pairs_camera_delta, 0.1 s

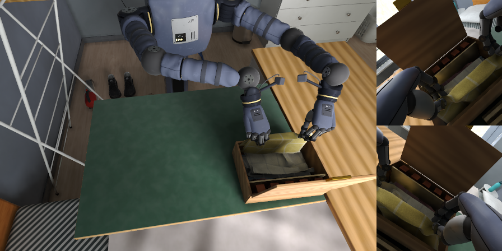R 251 44 763, 15 60 78, 19 76 -62, 0, tips 17 44 122, 23 56 125, 5 54 123, -10 43 56, -22 42 51. L 415 31 774, -16 61 78, 12 -77 63, 0, tips 16 -41 123, 24 -55 125, 6 -55 124, -10 -43 56, -22 -41 51. Base. Camera 799, 0 -58 -82

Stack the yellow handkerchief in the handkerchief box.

R: position x=+0 y=+4 z=+4 thumb thumb_x=+1 thumb_y=+13 thumb_z=-6 index index_x=-1 index_y=-7 index_z=-3 middle middle_x=+0 middle_y=-5 middle_z=-3 ring ring_x=+0 ring_y=-1 ring_z=+0 little little_x=+1 little_y=-1 little_z=+0 | L: position x=+0 y=+4 z=+5 thumb thumb_x=+2 thumb_y=-15 thumb_z=-6 index index_x=-2 index_y=+8 index_z=-3 middle middle_x=-1 middle_y=+7 middle_z=-3 ring ring_x=-1 ring_y=+0 ring_z=+0 little little_x=+0 little_y=+0 little_z=+0 | base forward=+0 left=+0 turn_left=+0.0
